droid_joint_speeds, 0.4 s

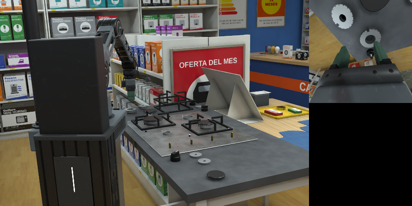R joints 4 48 82 0 50 72, 594 -34 85, -1 0 -100, -97 -24 1, 65. Torso joints 574. Base. Camera -1248 -454 470, 96 15 -22, 14 -99 -5

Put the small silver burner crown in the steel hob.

[0.18, 0.42, -0.66, 0.00, 0.23, 0.76, 0.31, 0.000, 0.000, 0.000, 0.000]
